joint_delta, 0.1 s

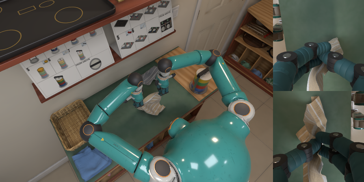R joints 97 47 -61 108 100 -101 -95, 397 -69 260, 0 -1 -100, -100 4 0, 0, tips 0 -5 144, 12 4 145, -12 4 147. L joints 96 53 -61 109 -80 99 80, 405 99 259, 1 -1 -100, 100 1 1, 0, tips 0 8 142, 12 9 142, -12 -1 145. Torso joints 479. Base. Camera -31 357 1148, 48 -29 -83, -55 -84 -3

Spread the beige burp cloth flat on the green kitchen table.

R554470469457526513495500t500527482i500480488m500475485 L500548518506524519462501t500477486i500513491m500520488 B500500500
